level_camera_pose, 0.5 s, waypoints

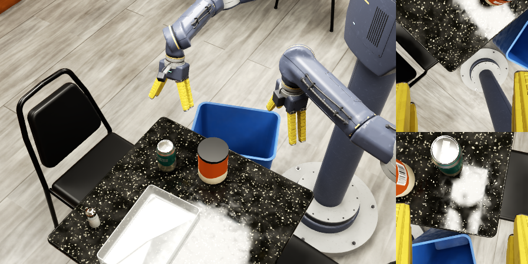R -108 1156 1092, -13 93 -34, -87 6 49, 110. L 240 1010 864, 0 100 0, -35 0 94, 110. Camera 2106, -1 77 64, 100 1 0
R473789523487593466413506549110 L560753466500600500465500594110

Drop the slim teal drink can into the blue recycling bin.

R469815494488586451403500524110
